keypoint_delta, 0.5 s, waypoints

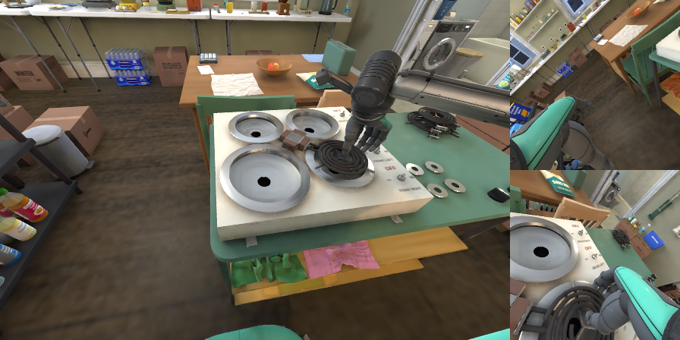R 263 304 378, -1 100 -3, 76 3 65, 38, tips 11 22 124, 22 74 125, 3 75 125, -14 71 122, -28 70 109. L -445 169 254, 0 100 0, 17 0 -99, 96, tips 15 12 123, 21 -106 124, 4 -106 125, -13 -107 122, -28 -104 102. Base. Head -10 33. Camera 1195, 3 73 69, 100 -4 0

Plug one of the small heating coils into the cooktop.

R506499492510499511487499493t508538485i498477494m501486496r501495499l500501500 L497502501501499500501500500 B500501502
